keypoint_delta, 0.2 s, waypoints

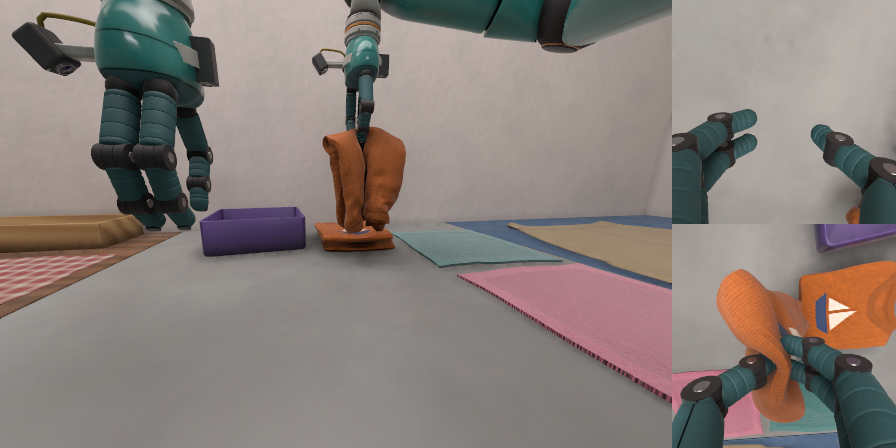R 43 -72 425, 0 100 0, -12 0 99, 0, tips 0 -11 144, 12 5 147, -12 6 145. L -144 23 213, -2 100 10, -17 -10 98, 45, tips 0 31 146, 12 -30 146, -12 -30 146. Base. Head -37 11. Camera 157, 0 20 98, 100 0 0

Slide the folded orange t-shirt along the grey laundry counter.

R500500500500500500500500500t500527484i500477487m500481490 L500500500499499504500500495t500500500i500499500m500500500 B500500500
